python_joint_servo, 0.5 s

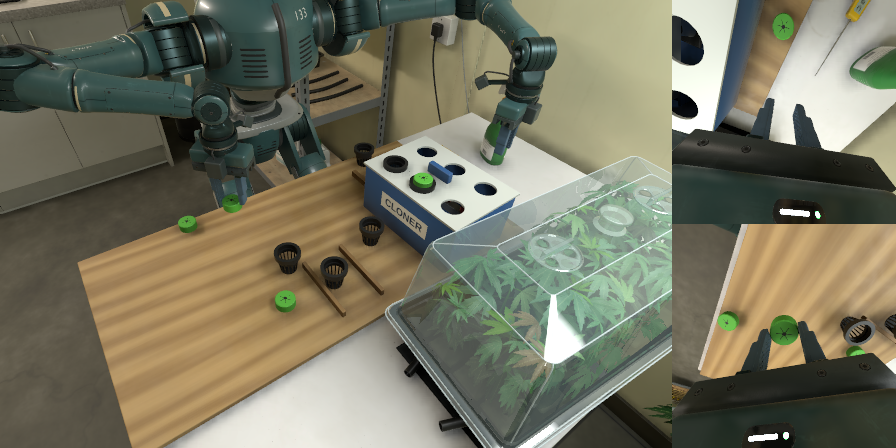R joints 113 62 -116 135 -86 79 -67, 323 -225 128, 0 0 -100, 69 73 0, 39. L joints 109 53 -112 81 -78 86 -138, 517 359 164, -2 1 -100, -28 96 2, 28. Torso joints 303. Base. Camera 1003 -400 681, -61 39 -68, 53 85 1
right.servo_j([1.978, 1.083, -2.028, 2.348, -1.500, 1.374, -1.169])
right.gripper.move(0.039)
left.servo_j([1.895, 0.934, -1.953, 1.421, -1.367, 1.505, -2.416])
left.gripper.move(0.028)
torso.move(0.303)
base.move(0.000, 0.000, 0.000)

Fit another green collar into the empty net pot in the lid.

right.servo_j([1.958, 0.619, -1.886, 2.119, -1.341, 1.332, -0.960])
right.gripper.move(0.036)
left.servo_j([1.895, 0.933, -1.953, 1.420, -1.366, 1.506, -2.417])
